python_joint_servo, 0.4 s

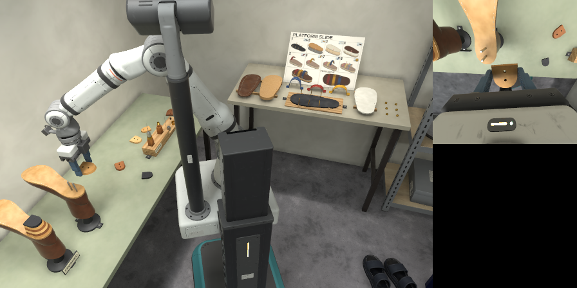R joints -87 23 99 1 58 17, 89 524 277, -1 1 -100, 94 -35 -1, 56. Torso joints 516. Base. Camera -763 141 1037, 75 -8 -66, -15 -99 -5
arm.servo_j([-1.512, 0.393, 1.727, 0.013, 1.016, 0.288])
arm.gripper.move(0.056)
torso.move(0.516)
base.move(0.000, 0.000, 0.000)

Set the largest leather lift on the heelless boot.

arm.servo_j([-1.487, 0.478, 1.553, 0.004, 1.103, 0.376])
arm.gripper.move(0.045)
